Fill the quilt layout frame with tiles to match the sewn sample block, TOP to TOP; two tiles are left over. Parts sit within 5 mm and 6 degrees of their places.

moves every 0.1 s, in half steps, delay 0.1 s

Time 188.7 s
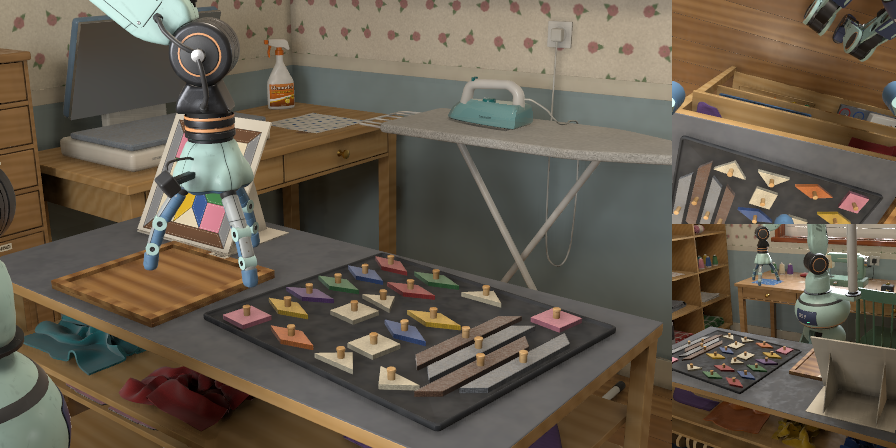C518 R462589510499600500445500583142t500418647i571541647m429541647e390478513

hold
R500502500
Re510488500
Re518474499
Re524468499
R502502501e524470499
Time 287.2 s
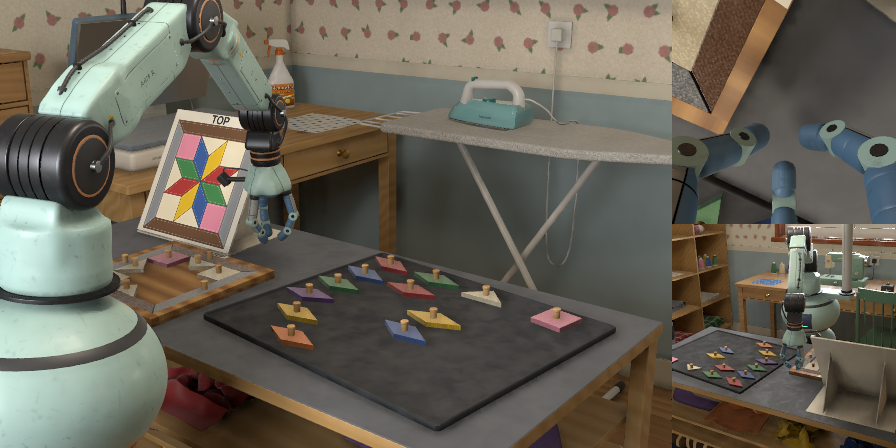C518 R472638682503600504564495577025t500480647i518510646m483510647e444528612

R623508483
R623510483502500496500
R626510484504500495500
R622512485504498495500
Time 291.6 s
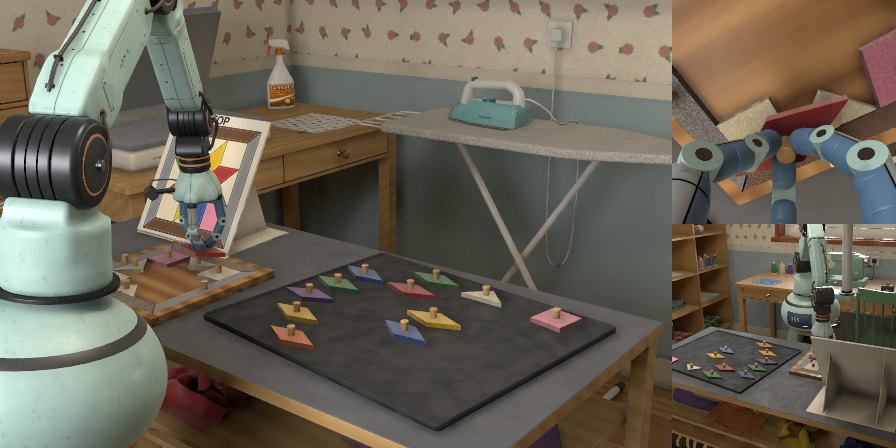C518 R425638669502600502512498599008t500489646i511507646m490506646e418510610

R393508495497484502500
R409508496498486501500i494495497m507497497
R434506498500490503500
R457504499500492503500
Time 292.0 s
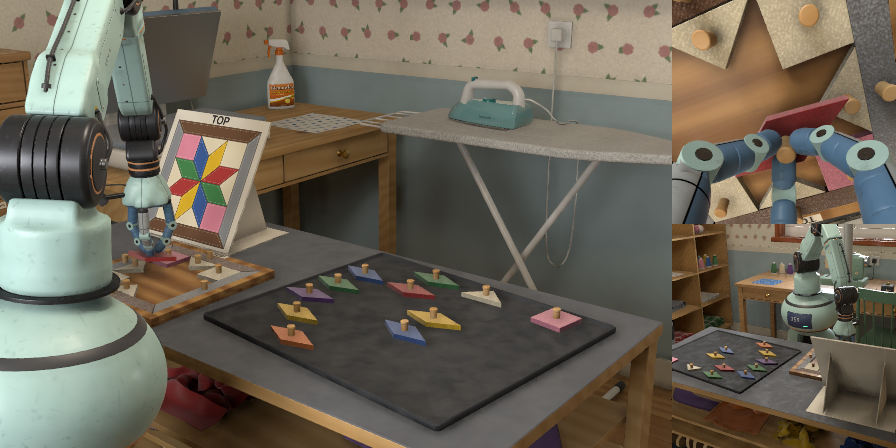C518 R405639668501600500501500600008t500489646i512507646m490506646e409511611

R478502501
hold
hold
R502500499
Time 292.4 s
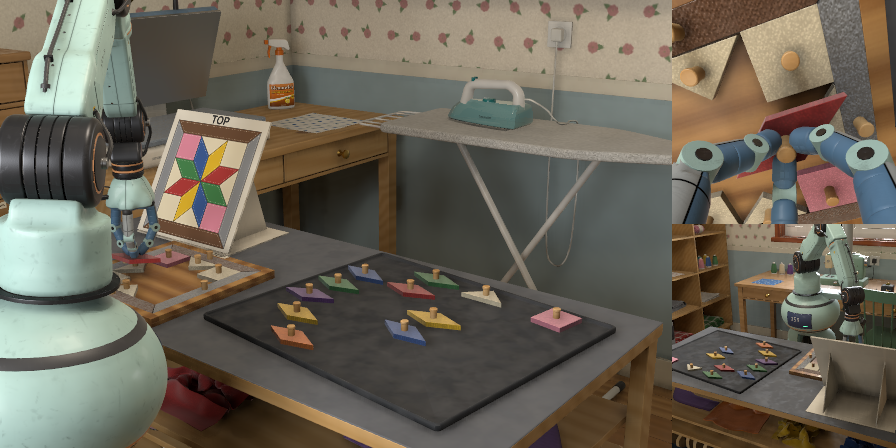C518 R399640668500600500498500600008t500489646i512506646m490506646e406511611

R502502499t500505497i493496497m505496497
R502514499499502498500
R504526499499504498500
R503526500499504498500
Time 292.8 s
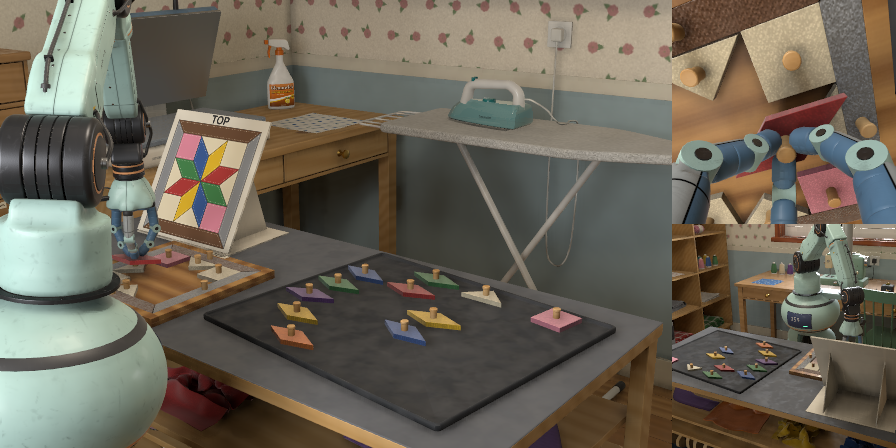C518 R399642668501600500499500600008t500489646i512506646m490505646e406513612

R502522499
R500518497
R500516500
R498512501
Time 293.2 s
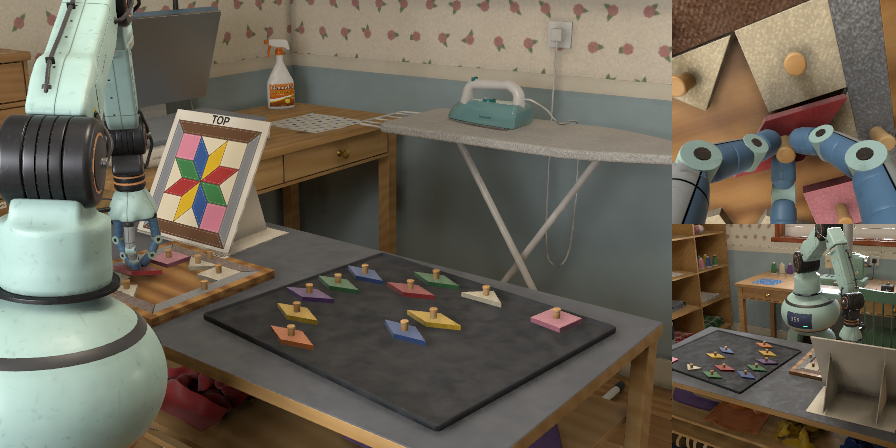C518 R400647668501600499500501600008t500489646i511506646m490505646e406515614

R498510501
R498506501
hold
hold
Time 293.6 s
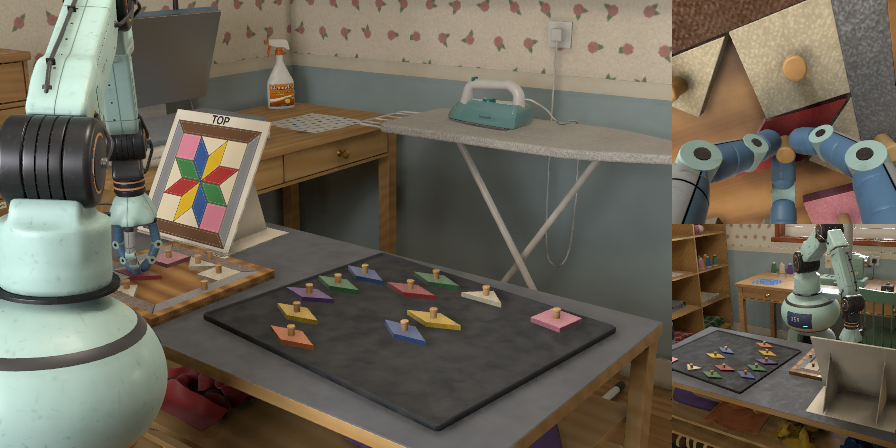C518 R400649668501600499500501600008t500489646i511506646m490505646e406517615

R498502501
R497502502t500505498i495497497m505498497
R497500502t500502499i498499499m502499499
R498498501t500499500i501501500m499501500
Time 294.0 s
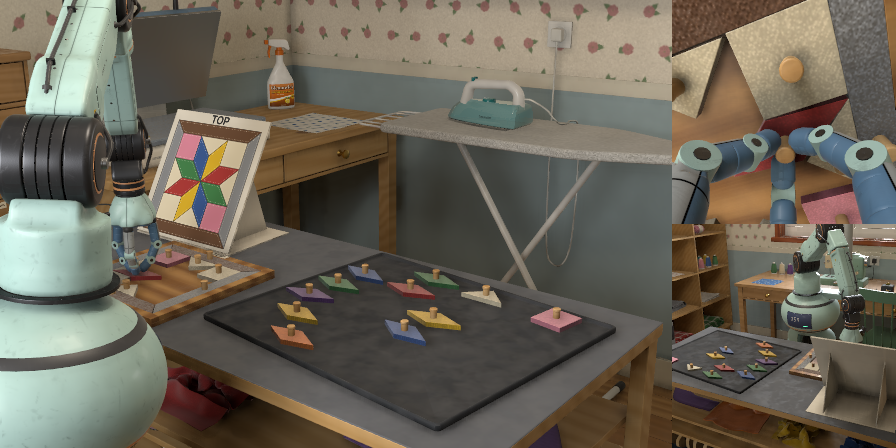C518 R399649668501600499500501600008t500489646i511506646m490505646e406517615

R498496501t500497500i503502500m497502500
R498494501t500495500i505503500m496503500
R500486500t500492500i506503500m494504500
R504478499t500494500i504502500
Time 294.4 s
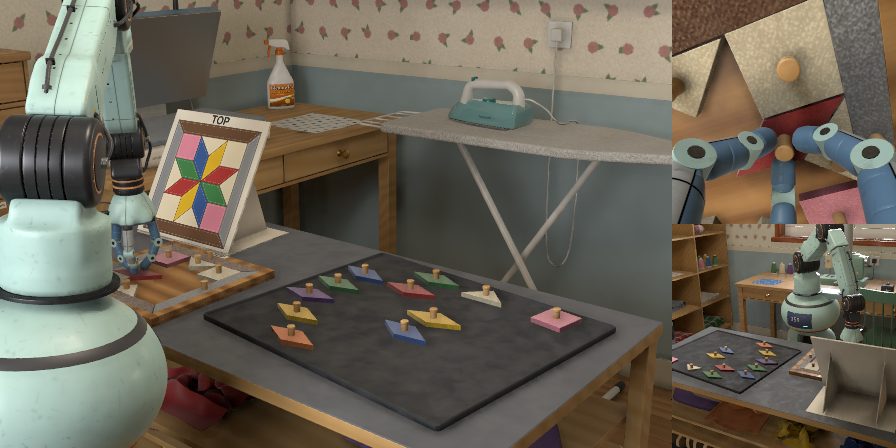C518 R399648668501600499500501600016t500485646i515508646m486508646e405517615

R520468498
R544460496
R583468492
R613482490
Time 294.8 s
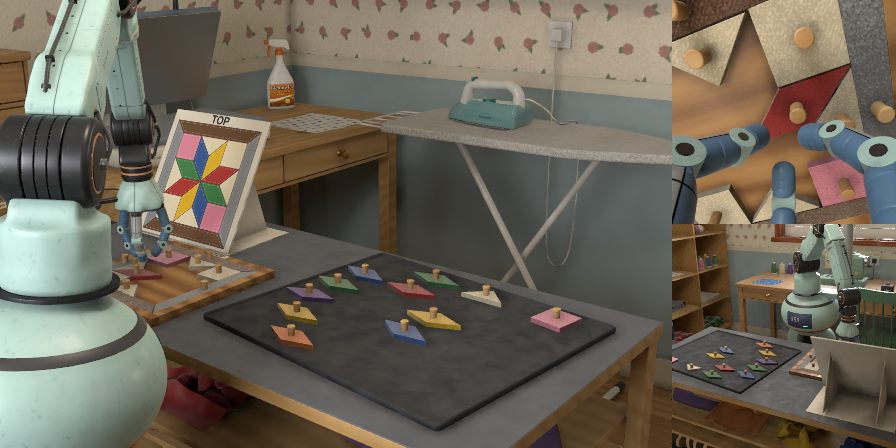C518 R406640668501600500500500600025t500480646i518510646m482510646e408512612

R628490490500502500500
R631492490
R630492489
R630494489
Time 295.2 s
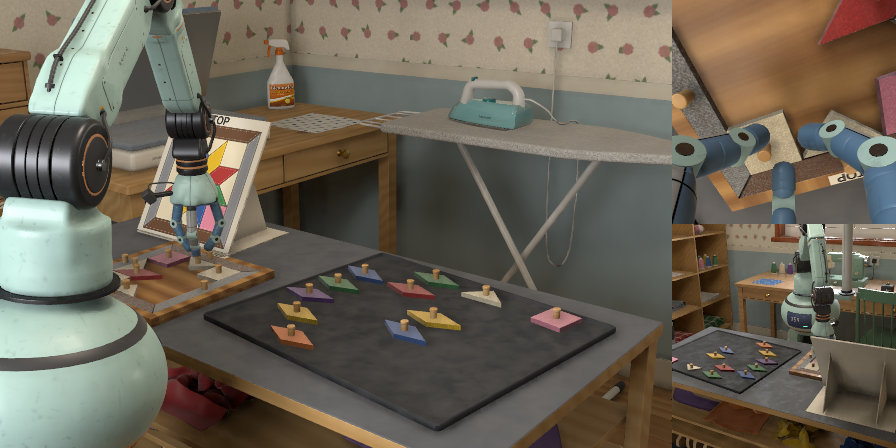C518 R434638665500600500501500600025t500480646i518510646m482510646e423510608

R630496489
R631498490
R631498490
R631500490
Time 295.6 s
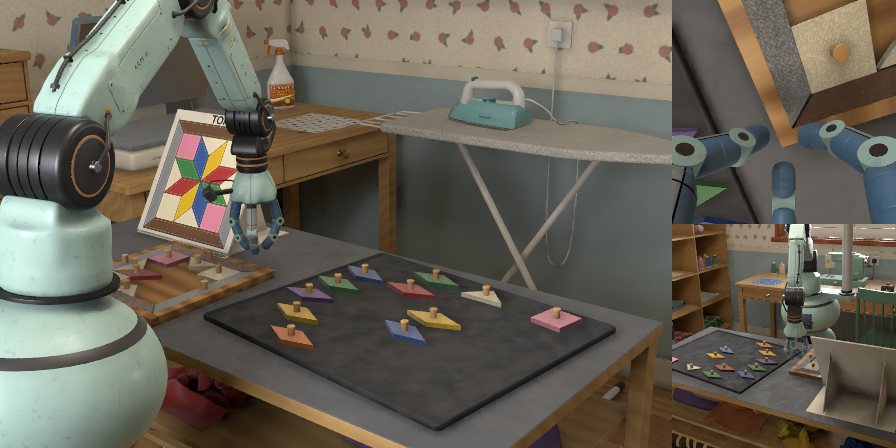C518 R466637663500600500501500600025t500480646i518510646m482510646e441514605

R631502490502502499500
R628504490
R631504490
R631506490
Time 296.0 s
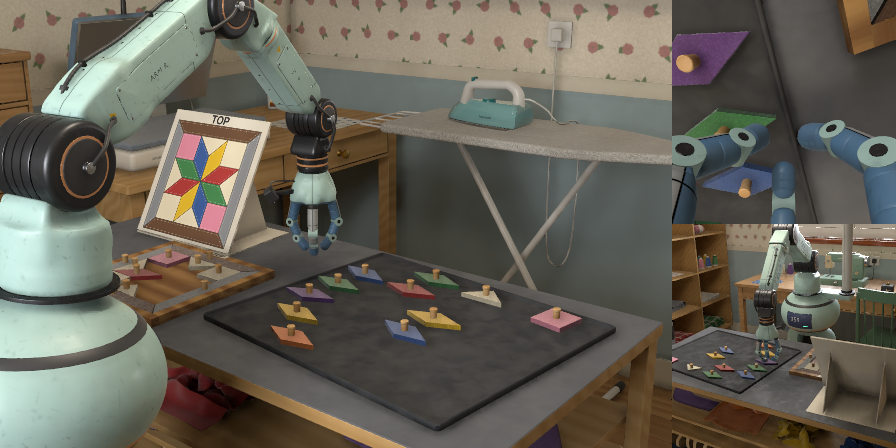C518 R491637661500600500502500600025t500480646i518510646m482510646e452520603

R631508490
R629510492
R613510493
R593508493
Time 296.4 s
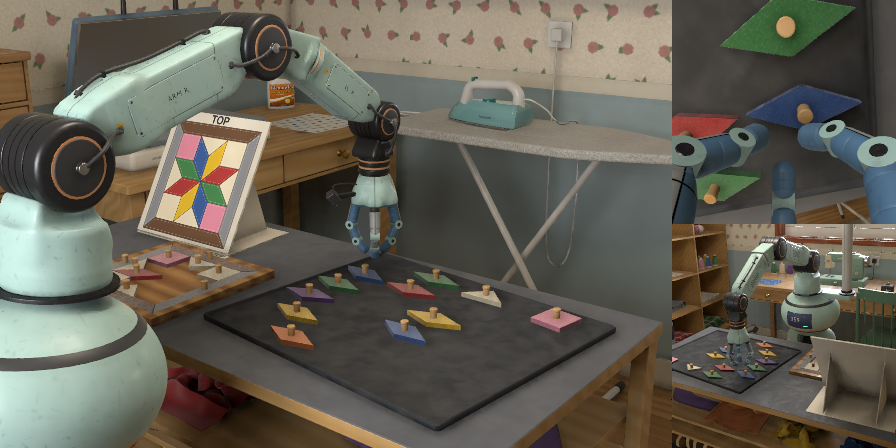C518 R520639658499600500502500600025t500480646i518510646m482510646e465535601

R570506495
R548504498
R524502500
hold
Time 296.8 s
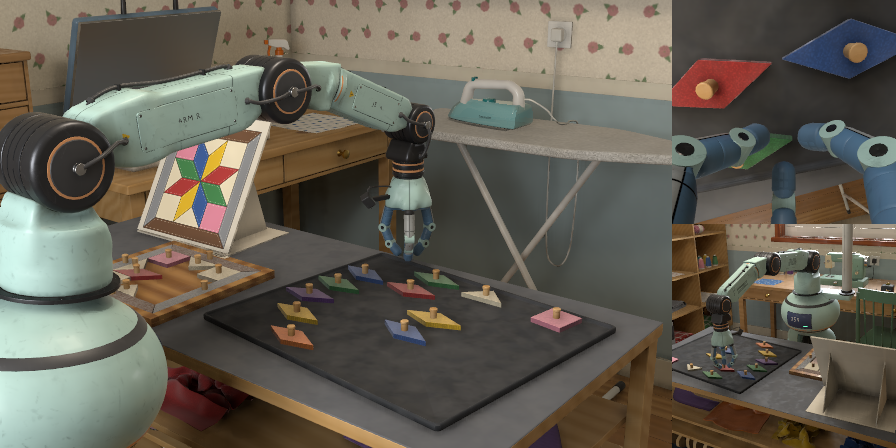C518 R533640657500600500502500600025t500480646i518510646m482510646e473552599

hold
hold
B500499500
B500494500
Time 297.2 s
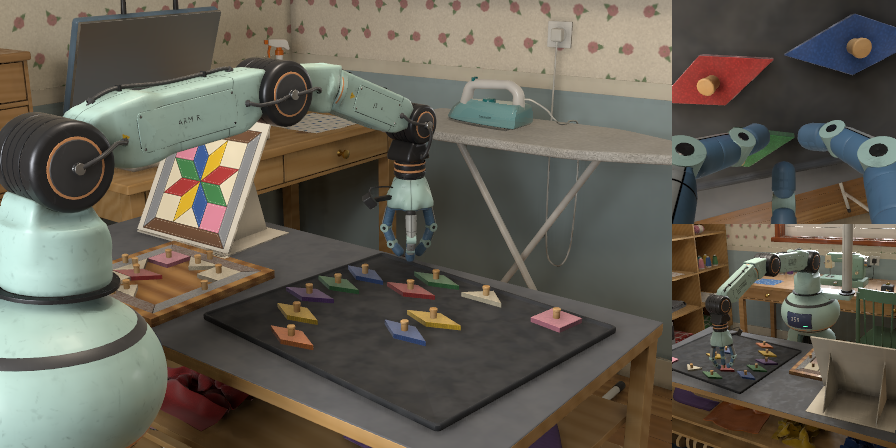C518 R533640657500600500502500600025t500480646i518510646m482510646e473553599

B500488499
B500482499
B500477499
B501472499
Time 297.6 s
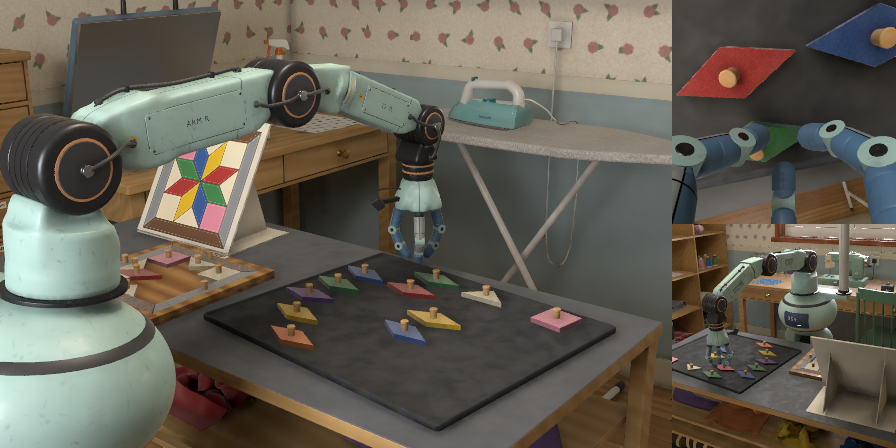C518 R538640653500600500502500600025t500480646i518510646m482510646e476553596

B501469499
B501467499
B500466498
B500465498
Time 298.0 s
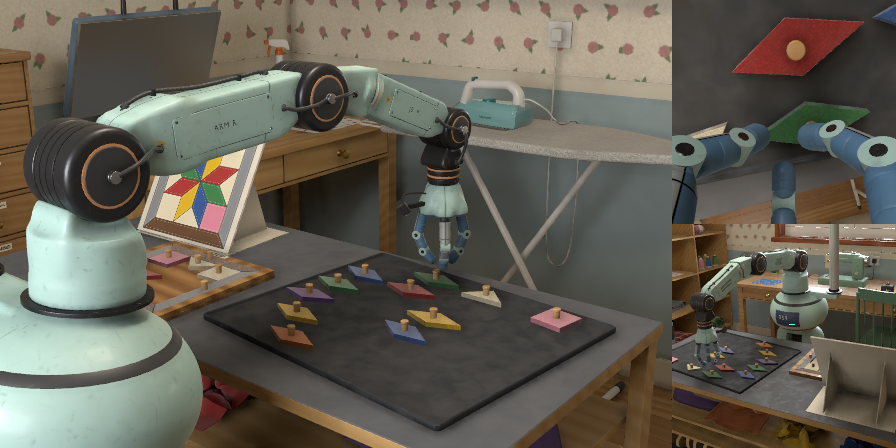C518 R551640642500600500503500600025t500480646i518510646m482510646e490553585

R500500500 B501466499
B501468499
B501472499
B500477499
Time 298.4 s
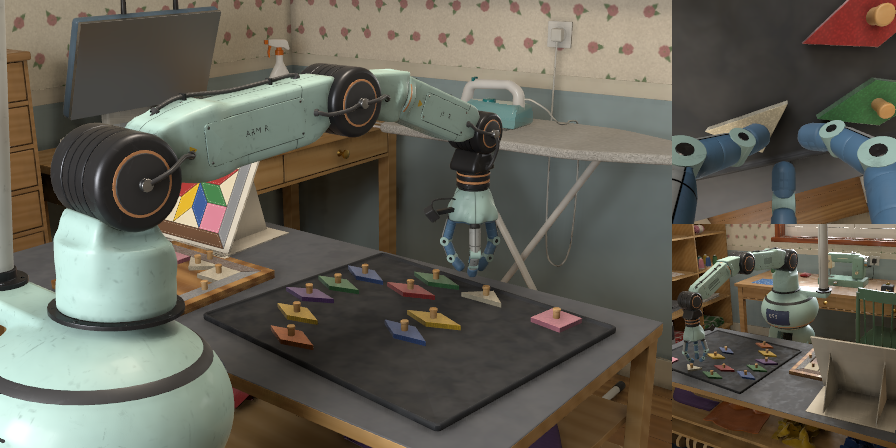C518 R561640634500600500503500600025t500480646i518510646m482510646e499553577

B500481499
B500486499
B500493500
hold
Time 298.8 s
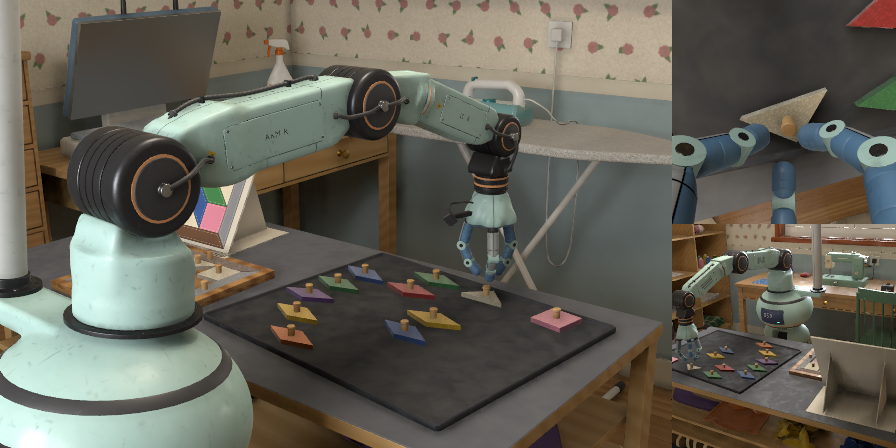C518 R567640628500600500503500600025t500480646i518510646m482510646e506553571

hold
hold
hold
hold
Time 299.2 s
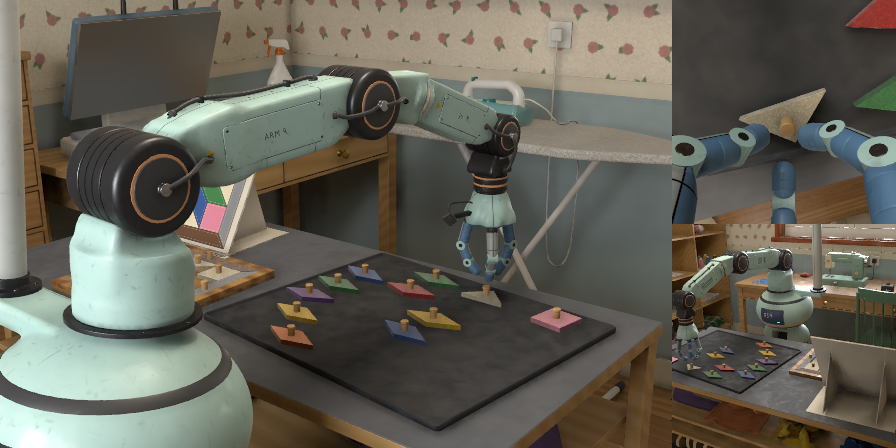C518 R566640629500600500503500600025t500480646i518510646m482510646e505553571

hold
hold
R500522503
R500544507
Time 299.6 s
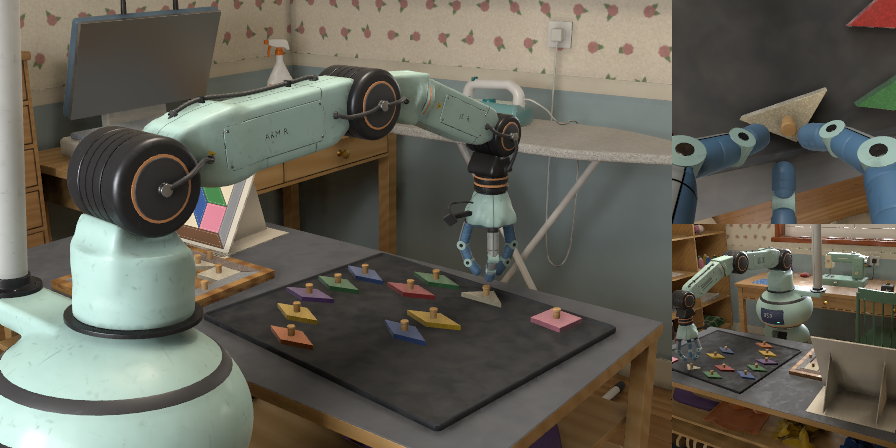C518 R567640629500600500503500600025t500480646i518510646m482510646e506553571

R499544506
R500528503t500504500i497498500m504498500
R500514500500500500500
R500510500t500504500i497498500
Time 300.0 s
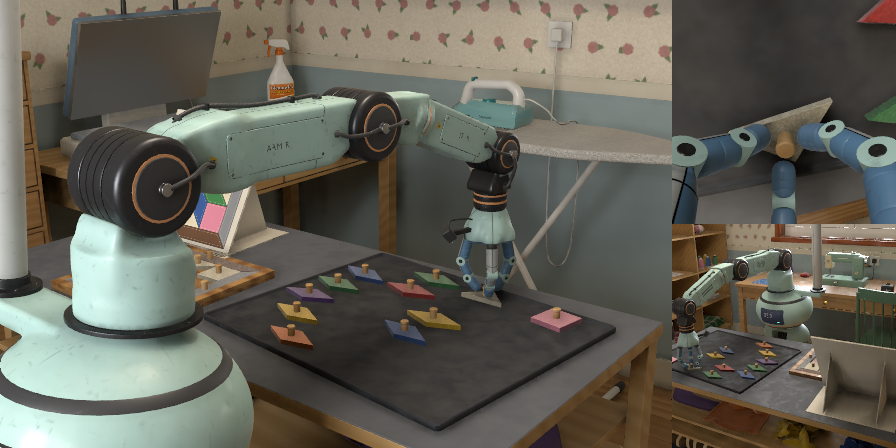C518 R566648629500600500503500600022t500482646i517509646m483509646e506561572

Rt500504500i496498500m504498500
Rt500504500m504498500
Ri496498500
Ri497499499m503498499
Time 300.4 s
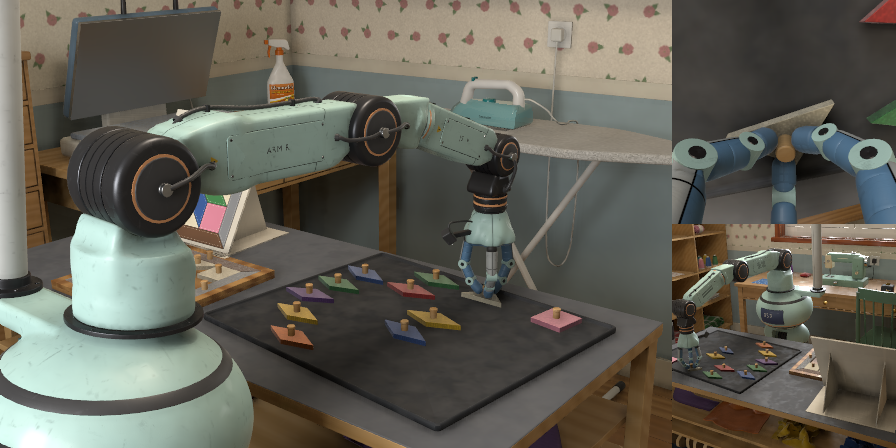C518 R567649629500600500503500600012t500487646i513507646m488507646e506563572

Rt500504498i493496497m506497497
Rt500505497i493496496m507496496
Rt500506497i492495496m507496496
R500494500t500505498
R498484501i494496497
R487466502500496500500
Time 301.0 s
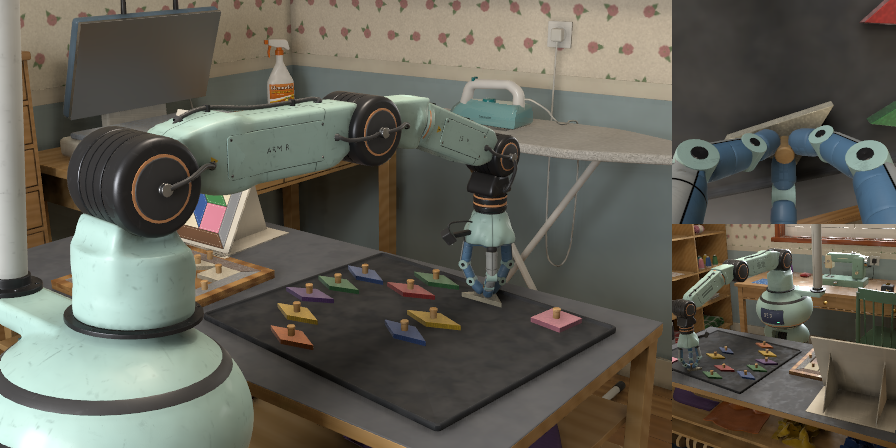C518 R566648629500600500503500600008t500488646i511506646m490506645e506561572

R466454505500488500500
R430458509500476500500
R398472513500466500500
R382482514500462500500
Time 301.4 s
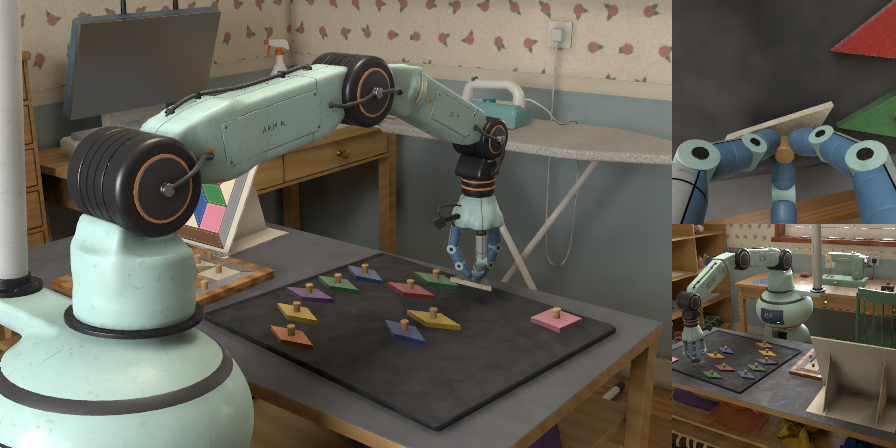C518 R556640631500600500490500599008t500488646i511506646m490506645e499539574

R376490516498460501500
R377494515498460501500
R379496517498458501500
R379496517498458501500
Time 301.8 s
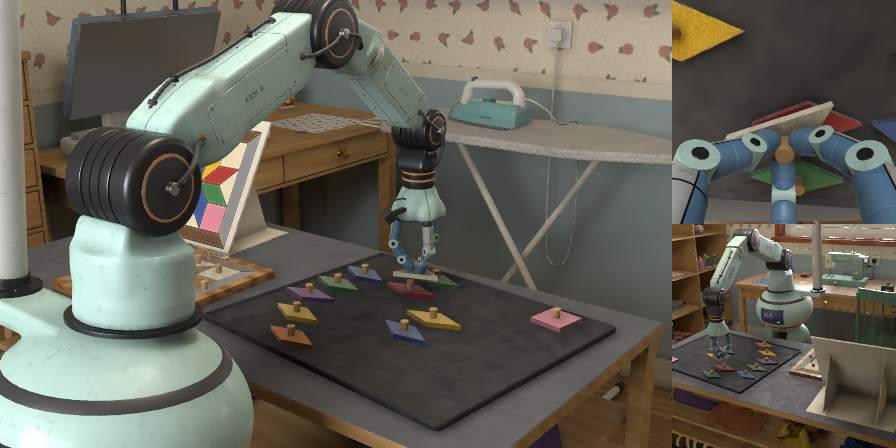C518 R532638635500600500464500593008t500488646i511506646m490506645e489527576

R379496517498460501500
R379498517500460500500
R381500517500460500500
R381500517498460501500
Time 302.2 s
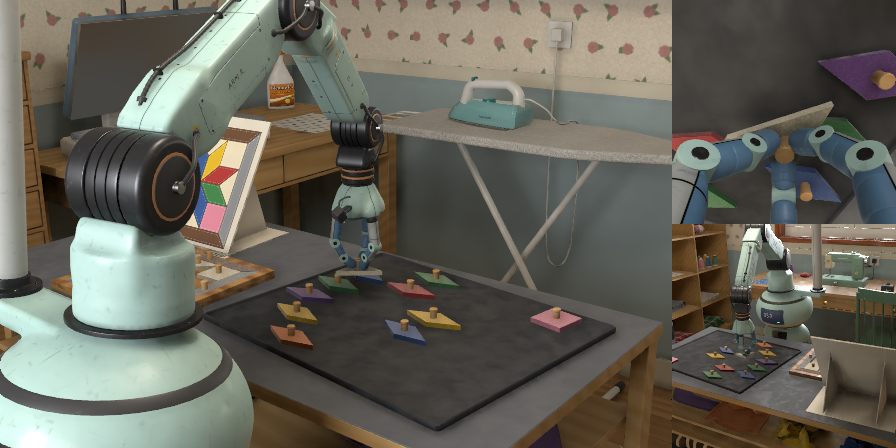C518 R506638638501600500437500577008t500488646i511506646m490506645e476518579

R381502517500460503500
R380504518500460503500
R380504518500460500500
R381504517500460500500
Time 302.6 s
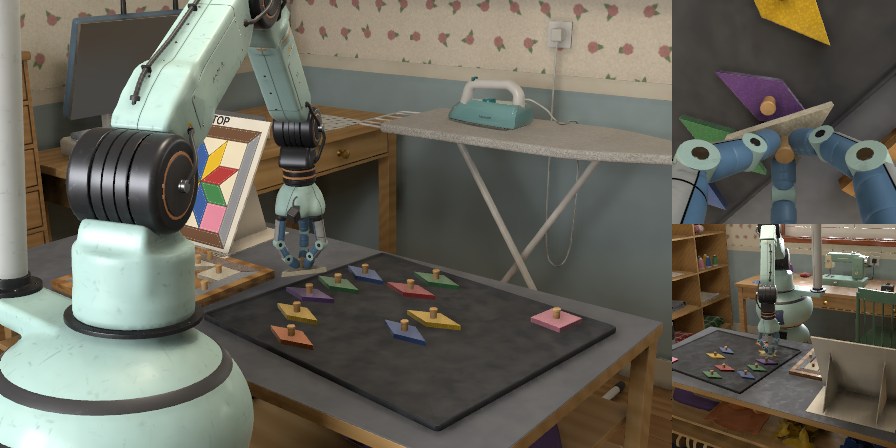C518 R479638642500600500416500554008t500488646i511506646m490506645e463514582

R381506517501460502500i494495497m506497497
R379508517500460503500
R381508517498460501500
R396508514500464500500
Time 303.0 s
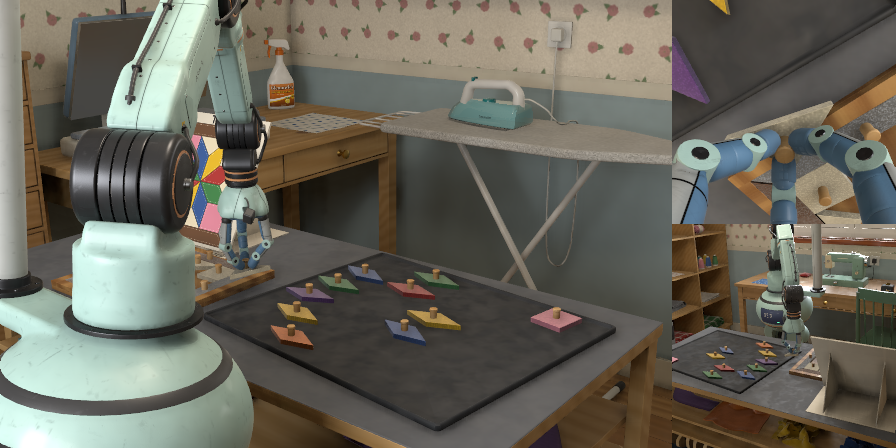C518 R449640647500600500403501523008t500488646i511506646m490506645e446515586

R413508514501470502500
R438504510501480502500
R459502505500486500500
R480502503
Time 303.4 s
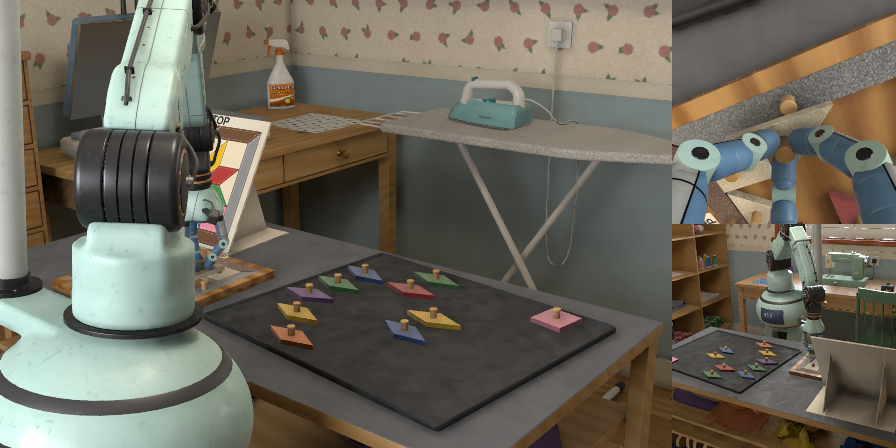C518 R432641649501600500400501503008t500488646i511506646m490506645e438517588

hold
R500500500500500503500
hold
hold
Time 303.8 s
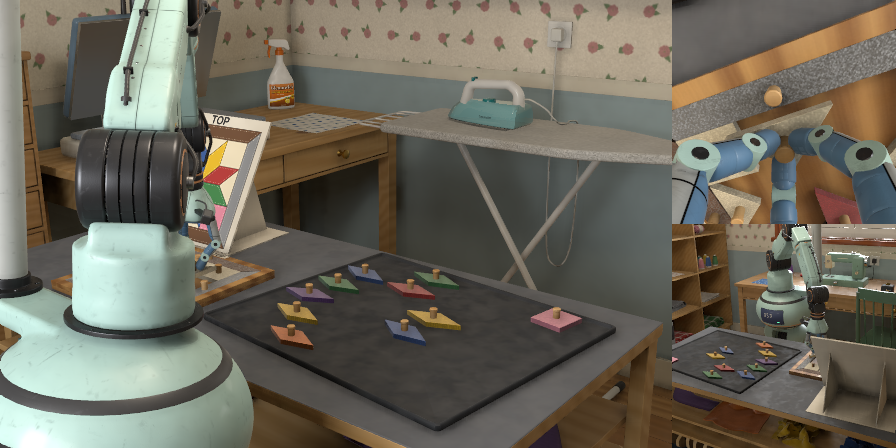C518 R430641649500600500400500501008t500488646i511506646m490506645e437517588

R496508501500502500500
R493518500499504498500
R494522499
R499522498
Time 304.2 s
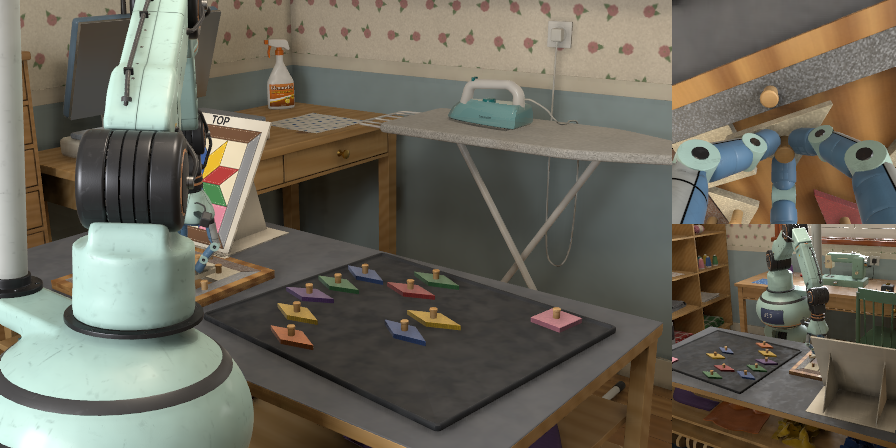C518 R430644649500600499400500502008t500488646i511506646m490506645e437519589

R502518499
R501514502
R501512502
R502510499
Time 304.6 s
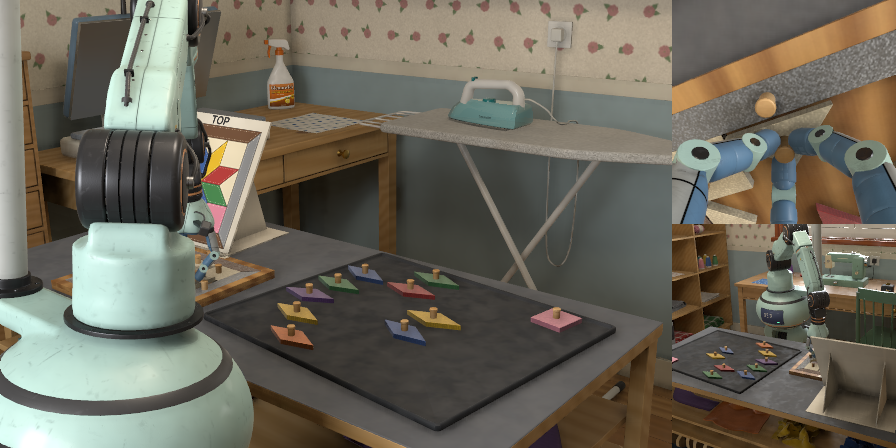C518 R430647650500600499400501502008t500488646i511506646m490506645e437522590

R503506498
R504504499
hold
R500500500
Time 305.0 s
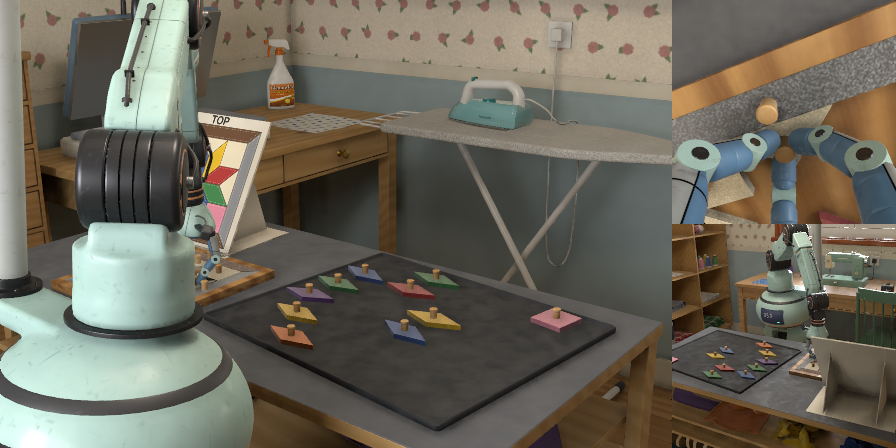C518 R430649649500600499400500502008t500488646i511506646m490506646e437522590

hold
hold
hold
R502500499t500504498i495496497m504497498
Rt500501499i498499499m501499499
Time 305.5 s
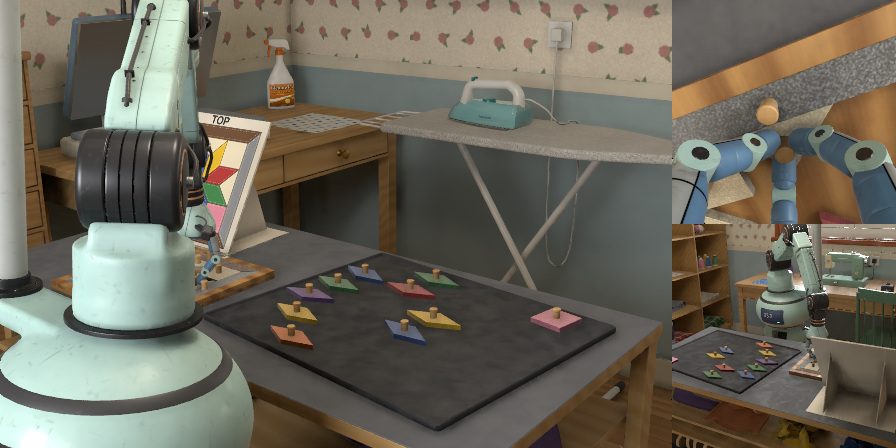C518 R430649649500600499400500502008t500488646i511506646m490506646e437522590

R502498499t500499500i501500500m499501500
R500496500t500497500i503501500m497502500
R500494500t500495500i505502500m496502500
R500486500t500493500i506503500m494503500
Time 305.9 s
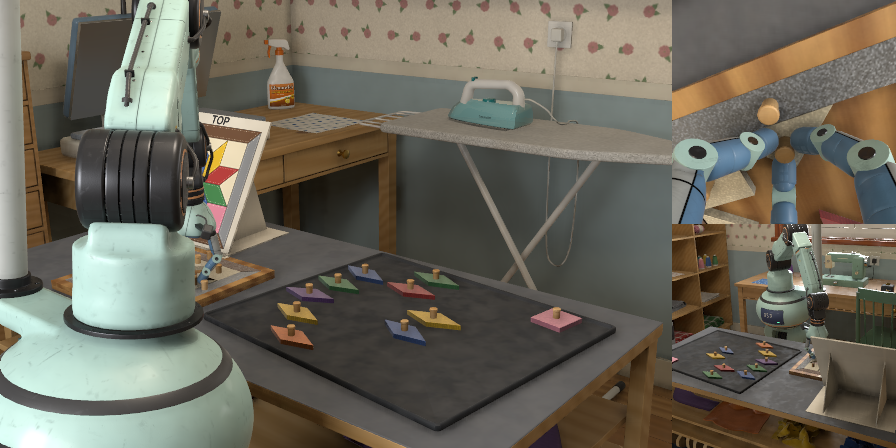C518 R430648649500600499400500502014t500485646i514507646m487507646e437522590

R503478498t500495501m495503501
R519468491
R540462483500502500500
R575470470500504500500
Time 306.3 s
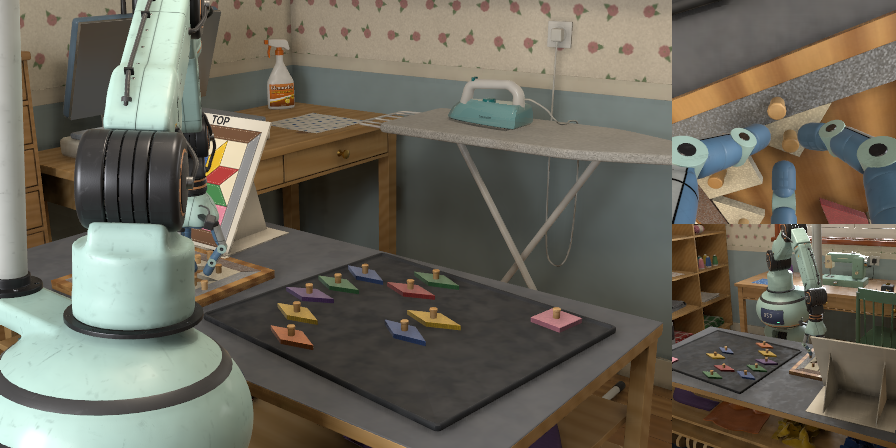C518 R433643648500600499400500502024t500480647i518510646m483510646e438518588

R605484458500504500500
R618490451500504500500
R619492450500506500500
R616494452499506498500
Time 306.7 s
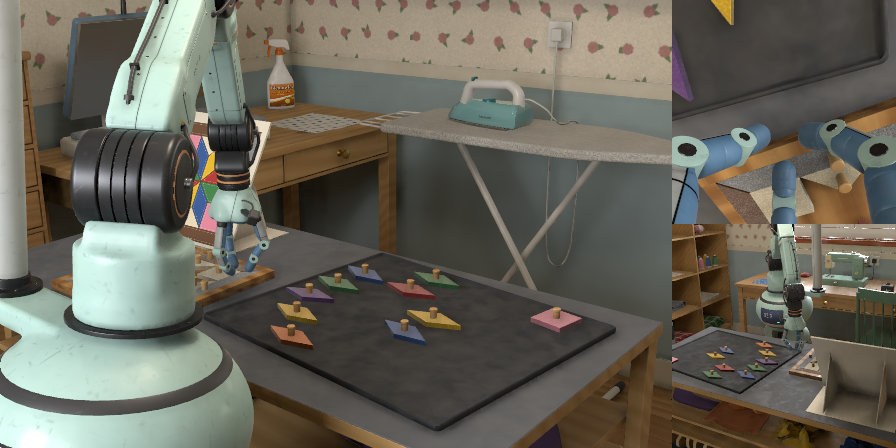C518 R459638637500600500400500507025t500480647i518510646m482510647e453509581

R618496451499506498500t500499500
R619498453500506497500
R619500453500506497500
R618502451500504500500
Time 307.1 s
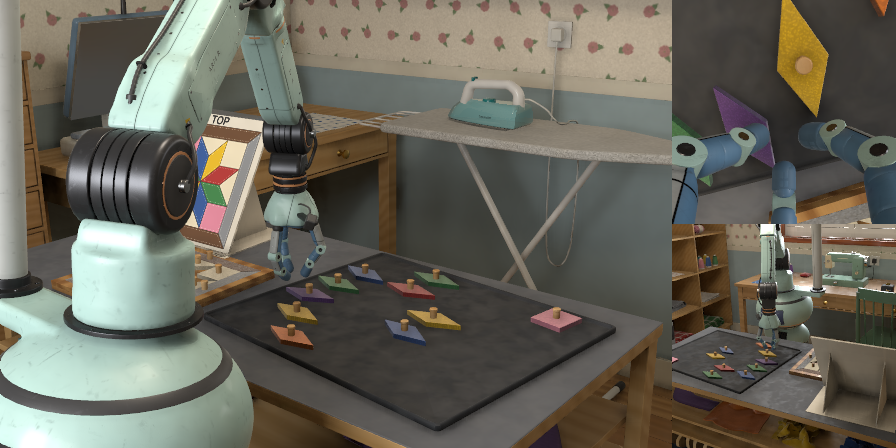C518 R482638628500600500401500510025t500479647i518510646m482510647e464507577

R618504451500504500500
R619506453499506498500
R617508454499506498500
R617510454500504497500
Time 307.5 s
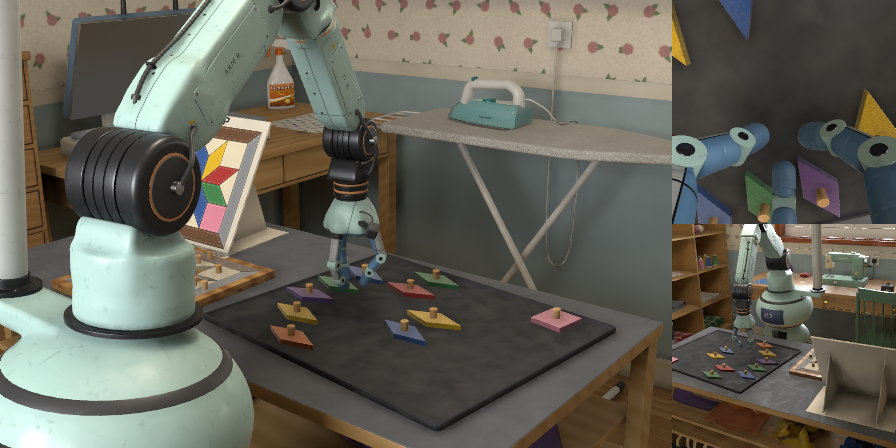C518 R508639618499600500401499514025t500479647i518510646m482510647e478508571

R615512453500506497500
R601510458
R584510466499504498500
R564506476
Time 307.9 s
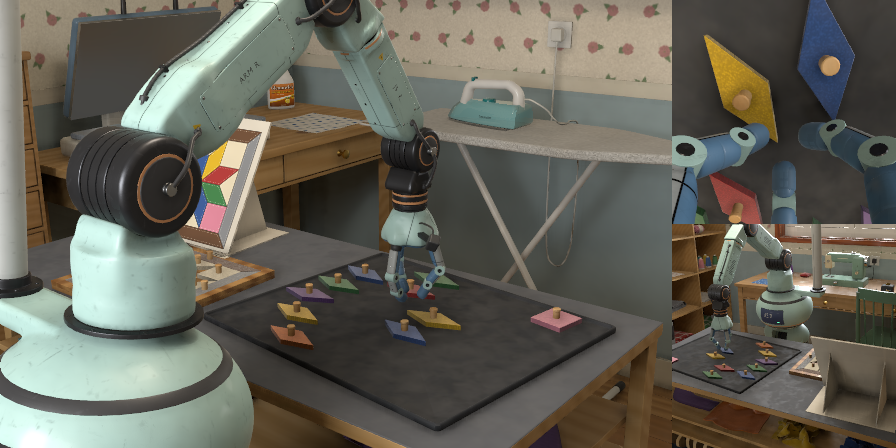C518 R534642607500600500402500518025t500479647i518510646m482510647e493514564

R543506484
R521502492
R505502496500502500500
hold
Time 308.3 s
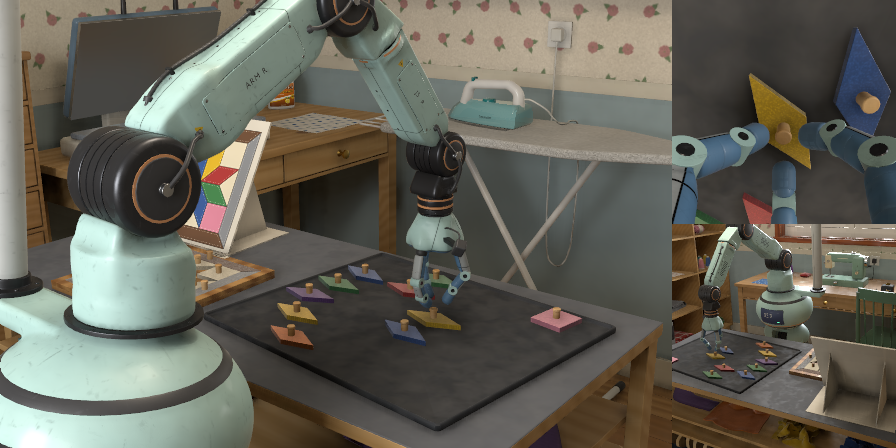C518 R540642605500600500402500519025t500479647i518510646m482510647e496516563

R498500501
hold
hold
R501514504
R501528509
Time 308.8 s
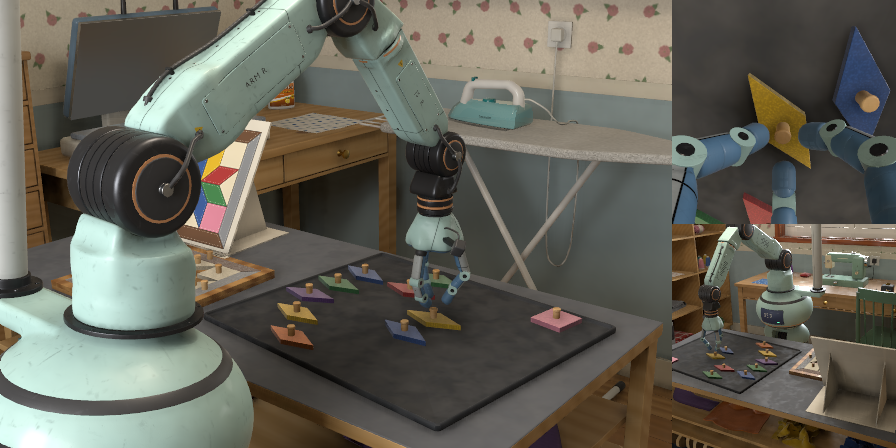C518 R540643605500600500402500519025t500479647i518510646m482510647e496517564

R502530506
R501522502t500505500i496498500m504498500
R500514500
R500508500t500505500i496498500m504497500
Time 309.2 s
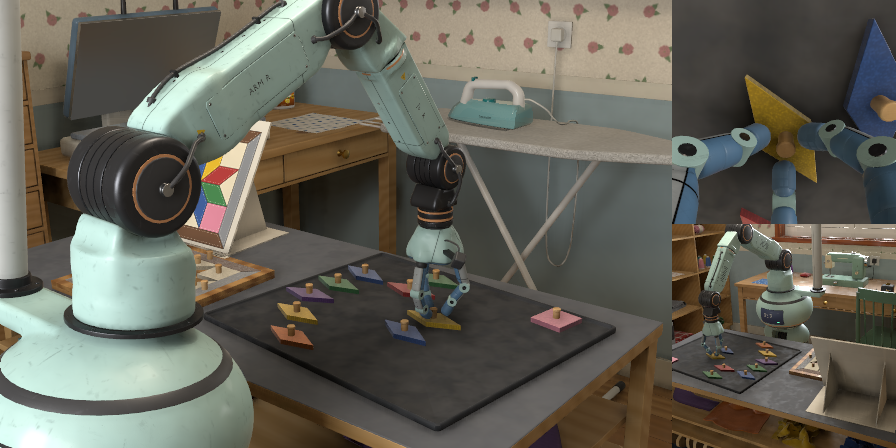C518 R540648606500600500402500519019t500483647i516509646m485509647e497521565

Rt500505500i496498500m504497500
R500502500t500504500i496498500m504498500
Rt500502499i498499499m503499499
Rt500505498i494497497m507496497
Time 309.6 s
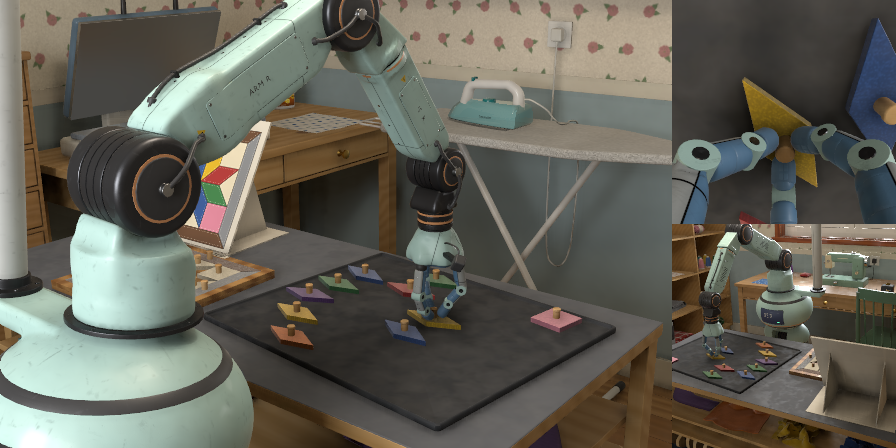C518 R540649606500600500402500519011t500487647i512507647m488507647e498521565

Rt500507497i492495496m509495495
Ri492496496
Rm507496496
R500494500
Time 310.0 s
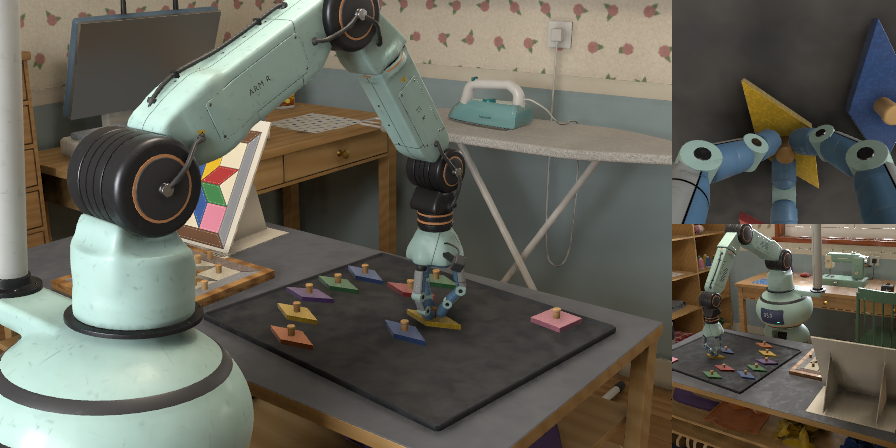C518 R540649606500600500402500519008t500489646i511506646m490506646e498521565

R498484501500498500500
R486466508500496500500
R469452518500490500500
R434458536500480500500
